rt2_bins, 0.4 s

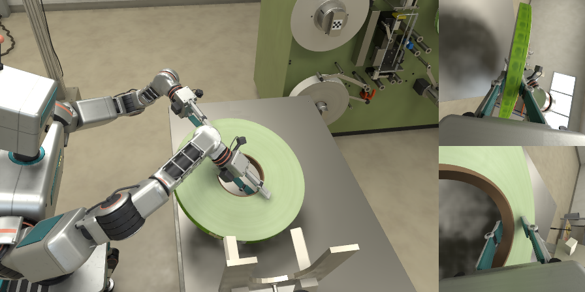R 828 -153 1075, 62 -25 -75, 57 -50 64, 48. L 695 75 1159, 51 -81 -30, 13 -27 95, 30. Camera 562 -918 2045, 12 71 -69, 99 -15 2

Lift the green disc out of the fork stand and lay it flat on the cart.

0 126 128 116 127 126 128 183 125 128 114 129 126 127 255
